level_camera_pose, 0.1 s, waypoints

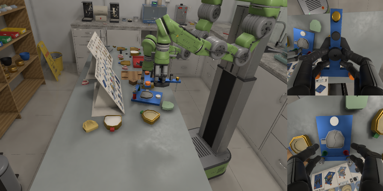R 53 581 1083, 0 100 0, -23 0 -97, 82, tips 19 -49 147, 18 49 147, -18 49 147, -18 -49 147. L 101 428 829, 0 100 0, 2 0 -100, 25, tips 18 20 145, 18 -21 145, -18 -21 145, -18 20 145. Base. Camera 710, 3 54 84, 100 -5 0
R513645521500600500477500403082t500500500i500500500m500500500r500500500 L525607457500600500502500400025t500500500i500500500m500500500r500500500 B500500500

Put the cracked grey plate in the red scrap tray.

R513645521500600501477500403083m500501500 L525607457500600500502500400011t500477490i500536480m500536481r500465481
